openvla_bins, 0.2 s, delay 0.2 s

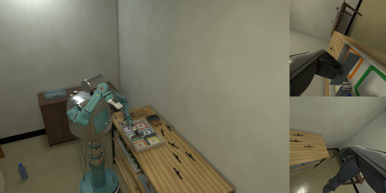R -186 136 1397, -3 89 46, 88 24 -41, 96, tips 15 -12 123, 21 106 124, 4 106 125. L -79 395 2088, 41 78 48, -42 -31 85, 0, tips 15 -43 124, 21 -53 125, 3 -54 125. Base. Camera 1406, 3 -89 -46

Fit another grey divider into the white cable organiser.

128 128 128 128 128 128 255 128 128 128 128 128 128 128 128 128 126 130 130 127 128 129 0 128 128 128 128 128 128 128 128 128 128 128 128
